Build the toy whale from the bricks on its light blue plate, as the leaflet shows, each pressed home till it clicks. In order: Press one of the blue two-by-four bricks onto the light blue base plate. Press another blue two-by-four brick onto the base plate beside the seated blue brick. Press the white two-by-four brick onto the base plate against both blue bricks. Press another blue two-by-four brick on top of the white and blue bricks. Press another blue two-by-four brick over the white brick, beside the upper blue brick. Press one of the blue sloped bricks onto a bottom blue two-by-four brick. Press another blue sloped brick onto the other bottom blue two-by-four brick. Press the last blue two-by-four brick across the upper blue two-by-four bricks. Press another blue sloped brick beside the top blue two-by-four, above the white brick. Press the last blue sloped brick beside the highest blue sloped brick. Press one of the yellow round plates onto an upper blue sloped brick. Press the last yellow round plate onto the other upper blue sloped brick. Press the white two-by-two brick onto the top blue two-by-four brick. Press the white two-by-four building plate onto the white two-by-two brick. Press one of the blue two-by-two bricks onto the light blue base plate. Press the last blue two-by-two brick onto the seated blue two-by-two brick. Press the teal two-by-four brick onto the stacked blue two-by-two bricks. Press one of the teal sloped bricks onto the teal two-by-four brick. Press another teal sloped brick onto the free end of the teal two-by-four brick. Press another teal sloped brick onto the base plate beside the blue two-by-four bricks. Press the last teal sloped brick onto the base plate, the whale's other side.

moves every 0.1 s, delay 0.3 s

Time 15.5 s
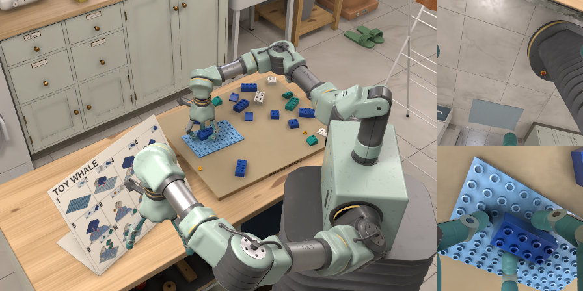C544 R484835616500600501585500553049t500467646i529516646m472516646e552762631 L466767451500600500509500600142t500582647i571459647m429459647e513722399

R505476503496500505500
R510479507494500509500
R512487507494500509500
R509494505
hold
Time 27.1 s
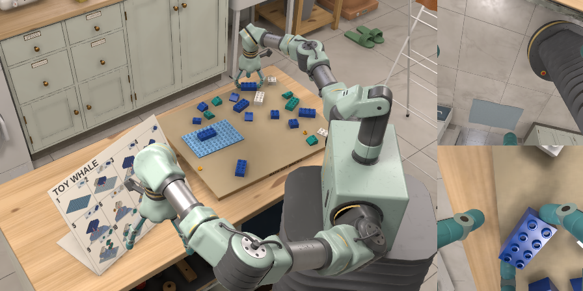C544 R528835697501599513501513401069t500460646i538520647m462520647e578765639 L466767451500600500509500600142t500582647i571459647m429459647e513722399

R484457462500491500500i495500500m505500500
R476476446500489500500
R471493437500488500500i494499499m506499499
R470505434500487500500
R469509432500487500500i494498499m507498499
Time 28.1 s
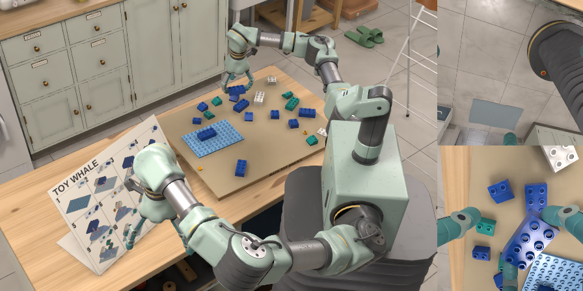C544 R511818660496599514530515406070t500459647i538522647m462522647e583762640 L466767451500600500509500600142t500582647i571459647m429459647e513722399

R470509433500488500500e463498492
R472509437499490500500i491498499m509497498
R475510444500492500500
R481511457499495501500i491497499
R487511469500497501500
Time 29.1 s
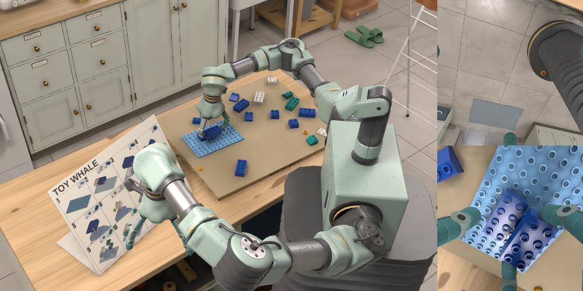C544 R490828615493599512553514416069t500459647i538520647m463520647e560762634 L466767451500600500509500600142t500582647i571459647m429459647e513722399

Ri489499498m511499498
hold
Ri488499498m512499498
R501499500
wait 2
Ri487499498m513499498
hold
Ri487500498
R501502499499500499500m514499498
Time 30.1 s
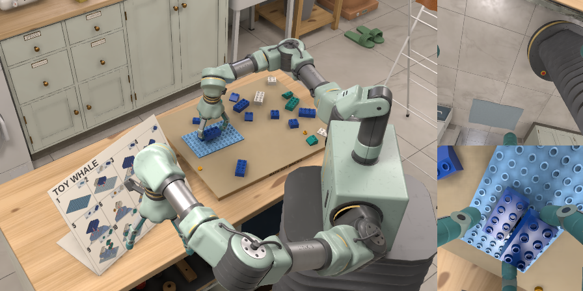C544 R490828615492599512553514416069t500459647i537520647m463521647e560762634 L466767451500600500509500600142t500582647i571459647m429459647e513722399

R501508499499501498500
R501514499499501498500
R501516499499501499500i486499497
R501513500m515499497
R500507501
Ri486498497
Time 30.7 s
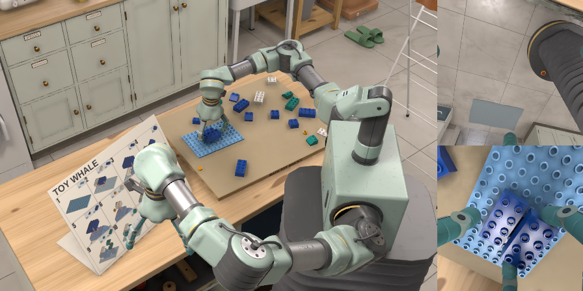C544 R490832615495599510553512416069t500459647i537521647m463521647e559764634 L466767451500600500509500600142t500582647i571459647m429459647e513722399

R500499499m515498497
R501499498i485498497
R502499497
R503499498m516498497
R503499499i484497497
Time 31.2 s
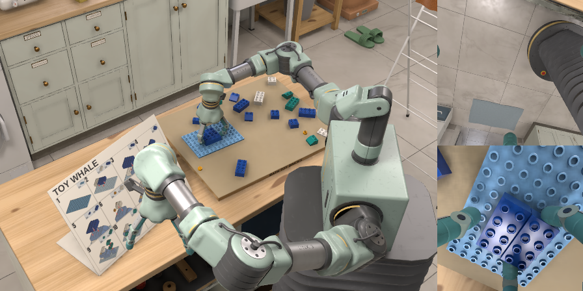C544 R490835616495599510552511416069t500459647i537522646m463521647e558765634 L466767451500600500509500600142t500582647i571459647m429459647e513722399

R502499501
R501500500m516497497
hold
R500500499i483497497
Rm517497497
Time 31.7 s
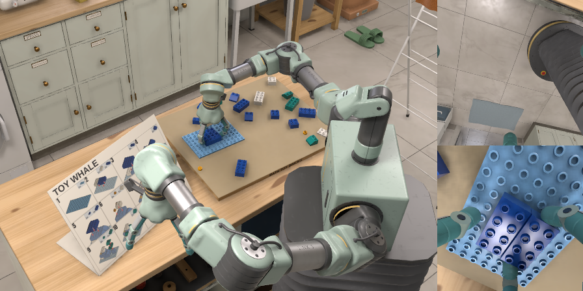C544 R490835615495599510552511416069t500459647i537521646m463521647e559765634 L466767451500600500509500600142t500582647i571459647m429459647e513722399

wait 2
R500499500t500491500i491501499m509502499
R500499501t500490500i492502499m507503499
R499499501i494503499m505503499
R500499501t500497500i494503499m504503499
R500498501i496502499m503502499
R500498501i497501500m502501500
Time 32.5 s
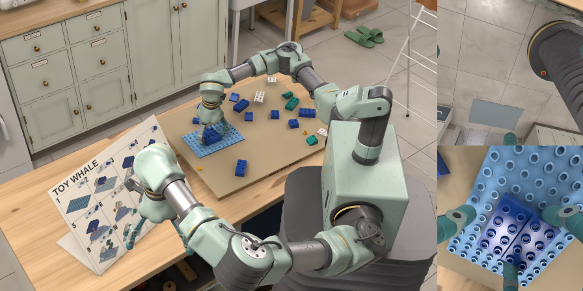C544 R490835616495599510552511416076t500450647i538523646m463523647e559765634 L466767451500600500509500600142t500582647i571459647m429459647e513722399

R499498501i498501500m501501500
Ri499500500m500501500
Ri499500500m499500500
Ri501500500m499500500
Ri502500500m498499500
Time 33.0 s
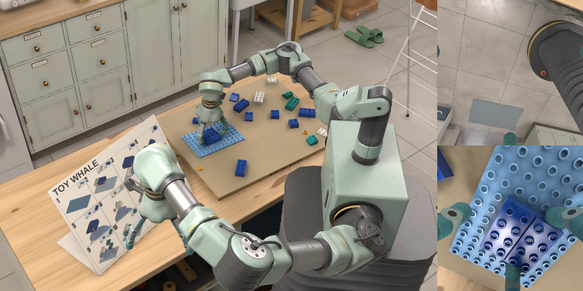C544 R489835617495599510552511416080t500449647i538526646m461526646e558765634 L466767451500600500509500600142t500582647i571459647m429459647e513722399

Ri503499500m497499500
Ri504499500m496499500
hold
Ri503500500
R501496500
R501488500
R501476500500500499500
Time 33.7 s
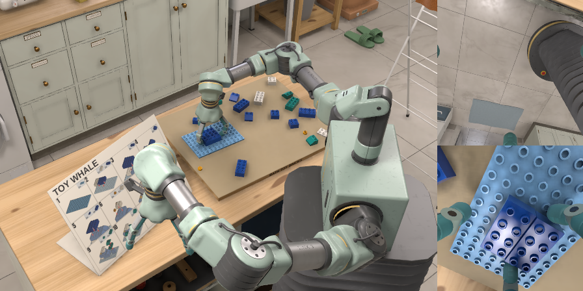C544 R489835617495599510552511416085t500449647i543525646m457525646e558765634 L466767451500600500509500600142t500582647i571459647m429459647e513722399

R504459501501500497500
R509451503501500495500
R518469509501500493500
R526498513501501492500
R525521513501501493500
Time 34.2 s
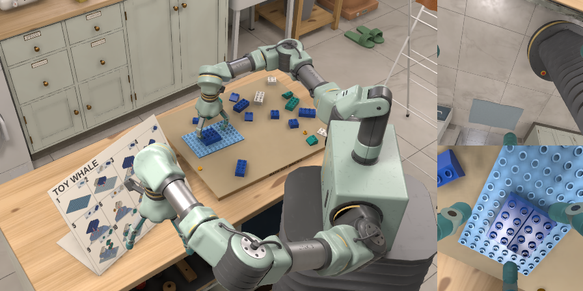C544 R490823618497599511553510416086t500449647i544526646m457525646e559760634 L466767451500600500509500600142t500582647i571459647m429459647e513722399

R517525508
R508520504
R503513500
R501509498
R500508498
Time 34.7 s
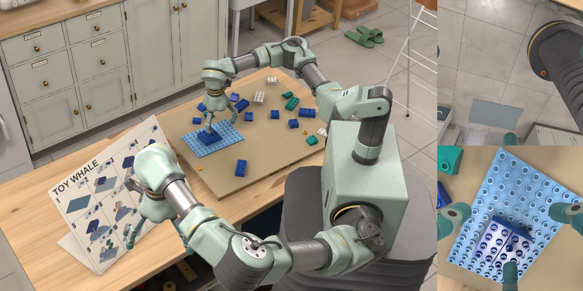C544 R498828622506599511553507415086t500449647i544526646m457525646e563761635 L466767451500600500509500600142t500582647i571459647m429459647e513722399

R501509499
R501512500m498501501
R502515501m496501502
R502517501
R502515502m494502503
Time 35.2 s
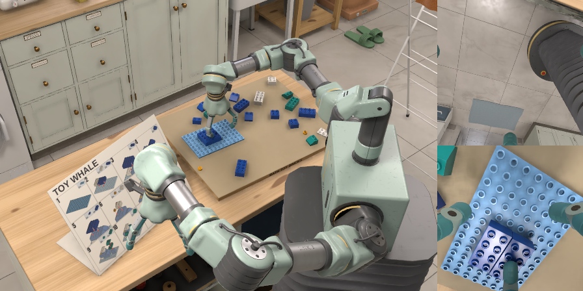C544 R498831622504599510553507415084t500449647i544526646m459524645e563763635 L467767450500600500509500600142t500582647i571459647m429459647e513722399

R503513502m492503504
R504509503m490504504
R504504503m489504505
R503499503m488505504
R503495502m488505504
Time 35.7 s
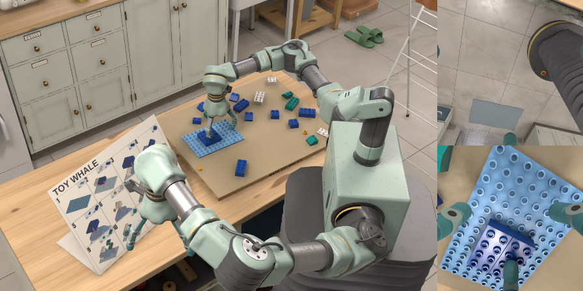C544 R498832621503600509553506415082t500449647i544526646m461523644e563763635 L467767450500600500509500600142t500582647i571459647m429459647e512722399

R502490500m488504502
R501486499e493490497
R501487498
Rm502499499
R502496498m507498498
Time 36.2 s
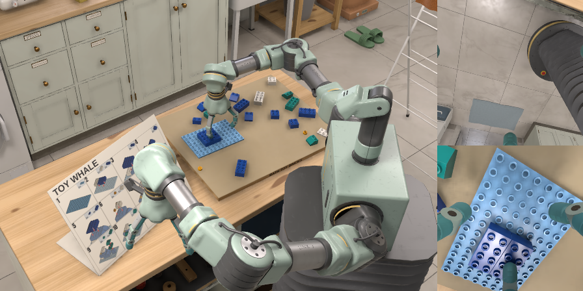C544 R498828623505599511553506415091t500449647i544526646m448528649e563762635 L466768451500600500509500600142t500582647i571459647m429459647e512722399

hold
Rm504499499
R501498500m502499500
R505494505500498500500
R509490513500495501500
